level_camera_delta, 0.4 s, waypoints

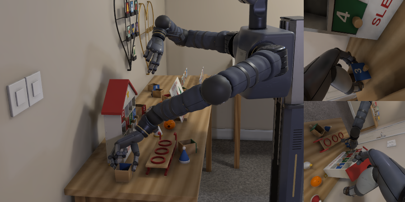R -18 355 1677, -42 91 -3, 7 0 -100, 73, tips 15 3 125, 24 90 126, 6 91 126, -10 41 66, -21 39 59. L -126 633 1277, -10 82 -57, 98 0 -18, 47, tips 15 -13 124, 24 -75 126, 6 -75 125, -10 -40 66, -21 -39 59. Base. Camera 667, -1 29 96, 100 4 0

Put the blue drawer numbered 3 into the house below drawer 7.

R500500500500500500501t500500500i500500500m500500500r500500500l500500499 L509453495500512499483t501481497i499510498m500509498r500500496l501499495 B500500500
